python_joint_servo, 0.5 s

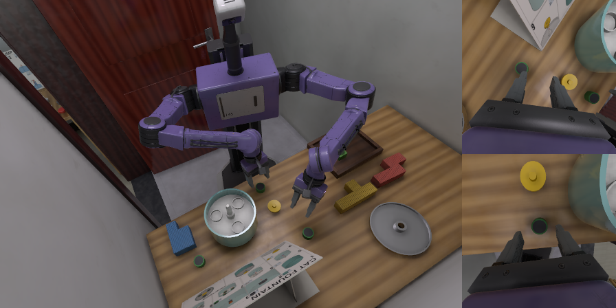R joints 113 22 73 113 72 83 42, 426 7 71, 19 8 -98, 40 -92 0, 66. L joints 100 42 85 91 74 79 -21, 605 124 123, 29 -31 -91, -73 -68 0, 48. Torso joints 662. Base. Camera 976 -56 983, -61 -3 -79, 14 98 -14
right.servo_j([1.964, 0.389, 1.268, 1.970, 1.252, 1.441, 0.725])
right.gripper.move(0.066)
left.servo_j([1.754, 0.737, 1.484, 1.587, 1.299, 1.380, -0.360])
left.gripper.move(0.048)
torso.move(0.662)
base.move(0.000, 0.000, 0.000)

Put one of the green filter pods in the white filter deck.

right.servo_j([1.937, 0.385, 1.248, 1.970, 1.224, 1.414, 0.747])
left.servo_j([1.753, 0.736, 1.484, 1.586, 1.299, 1.381, -0.361])
